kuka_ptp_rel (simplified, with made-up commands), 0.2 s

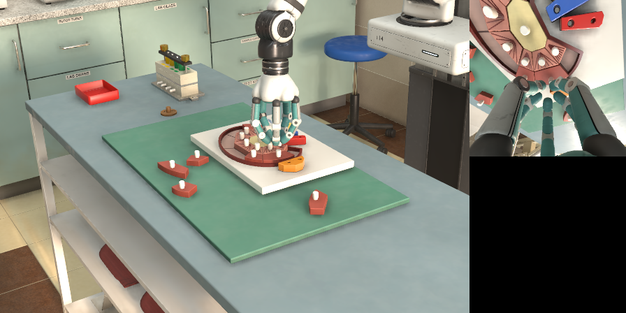R joints -7 35 105 8 34 -94, 601 92 937, 9 9 -99, -8 99 9, 21, tips 0 -19 147, 17 -6 146, 11 15 147, -11 15 147, -18 -6 147. Torso joints 741. Base. Camera 1436 1347 1586, -45 -79 -42, -86 52 -4

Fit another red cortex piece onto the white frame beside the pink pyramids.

PTP_REL {A1 0.60, A2 3.53, A3 -6.80, A4 -1.18, A5 3.10, A6 1.04}
GRIP(21.5)
